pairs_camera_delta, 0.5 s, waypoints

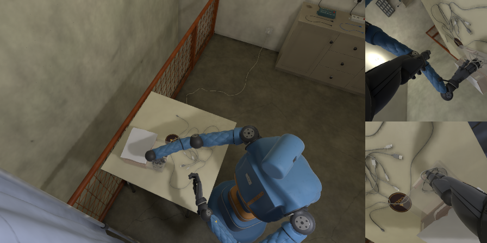R -157 208 1638, 20 -50 85, -13 84 52, 29, tips 59 103 74, 33 142 96, 6 154 100, -22 145 97. L 17 357 1369, -86 -45 24, -51 73 -46, 0, tips 67 -95 79, 27 -80 104, 6 -85 111, -16 -79 105. Camera 2377, 3 -52 -85

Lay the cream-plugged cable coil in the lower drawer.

R: position x=+11 y=+2 z=-3 rotation rx=-3.3 ry=+4.7 rz=+10.6 grip=-1 thumb thumb_x=-1 thumb_y=+0 thumb_z=+1 index index_x=+0 index_y=+0 index_z=+0 middle middle_x=+0 middle_y=-2 middle_z=+3 ring ring_x=+0 ring_y=-2 ring_z=+0 | L: position x=+0 y=+0 z=+0 index index_x=+0 index_y=+0 index_z=+0 middle middle_x=+0 middle_y=+0 middle_z=+0 ring ring_x=+0 ring_y=+0 ring_z=+0
